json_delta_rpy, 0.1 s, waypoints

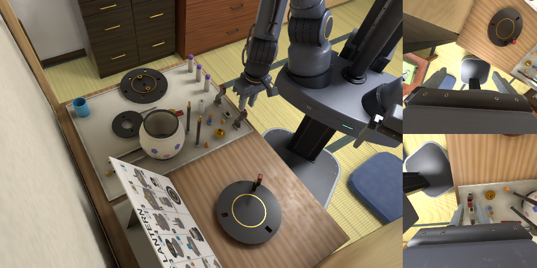R 315 -256 147, 0 0 -100, 91 -42 0, 29. L 430 117 339, 0 0 -100, 0 -100 0, 110. Base. Camera 954 -69 861, -51 -28 -81, -55 83 7

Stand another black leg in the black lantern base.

{"right": {"position": {"x": 0.9, "y": 0.6, "z": -28.5}}, "left": {"position": {"x": -0.1, "y": 0.0, "z": 0.2}, "rotation": {"roll": 0.0, "pitch": -0.1, "yaw": 0.0}}, "base": {"forward": 0.1, "left": 0.0, "turn_left": 0.0}}
